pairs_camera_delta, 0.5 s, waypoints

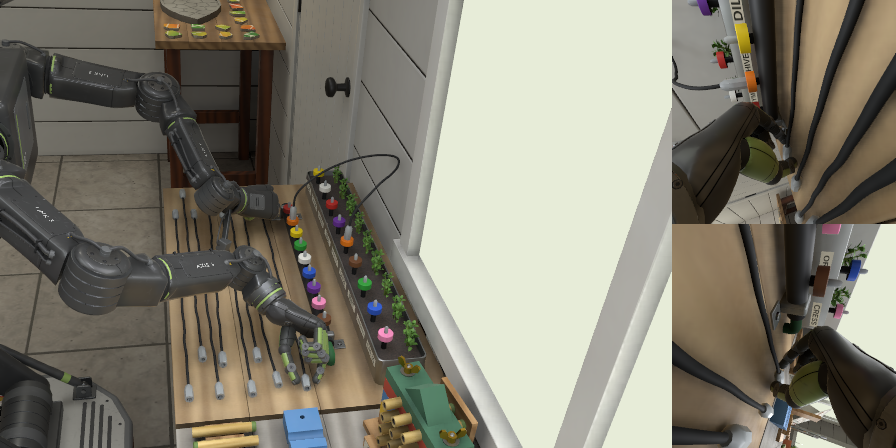R -52 266 1319, 7 94 -34, 99 -1 17, 10, tips 15 29 124, 15 64 125, 6 44 75, -10 40 66, -22 39 60. L -178 -24 1764, -16 9 98, -99 0 -16, 10, tips 14 -29 124, 15 -65 125, 7 -43 75, -10 -40 66, -22 -39 59. Base. Camera 936, 9 -85 -53

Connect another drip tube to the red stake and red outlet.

R: position x=+0 y=-1 z=+2 rotation rx=+0.0 ry=-0.3 rz=+0.3 grip=-8 thumb thumb_x=+0 thumb_y=+5 thumb_z=+0 index index_x=+0 index_y=-6 index_z=+0 middle middle_x=+0 middle_y=+0 middle_z=+0 ring ring_x=+0 ring_y=+0 ring_z=+0 little little_x=+1 little_y=+0 little_z=+0 | L: position x=+0 y=+1 z=+1 rotation rx=-0.3 ry=+0.3 rz=+0.0 grip=-7 thumb thumb_x=+1 thumb_y=-5 thumb_z=+0 index index_x=+1 index_y=+6 index_z=+0 middle middle_x=+0 middle_y=+0 middle_z=+0 ring ring_x=+0 ring_y=+0 ring_z=-1 little little_x=+0 little_y=+0 little_z=-1 | base forward=+0 left=+0 turn_left=+0.0
